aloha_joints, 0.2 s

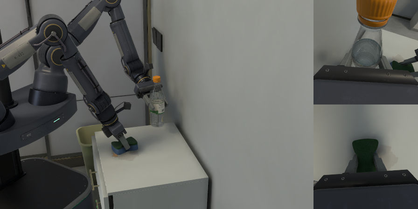R joints -54 77 -14 93 66 5 103, 392 203 502, 21 35 -91, 87 -49 1, 41. L joints 63 36 17 116 90 36 13, 460 367 623, 79 -37 -50, -42 -91 0, 59. Torso joints 271. Camera 1215 -892 1291, -47 78 -41, 86 52 -1
[1.107, 0.635, 0.303, 2.031, 1.568, 0.636, 0.224, 0.53, -0.944, 1.336, -0.245, 1.626, 1.152, 0.095, 1.802, 0.37, 0.271]

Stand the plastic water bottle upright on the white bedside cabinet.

[1.106, 0.632, 0.303, 2.032, 1.567, 0.636, 0.226, 0.48, -0.819, 1.291, -0.085, 1.721, 1.120, -0.053, 1.721, 0.35, 0.271]
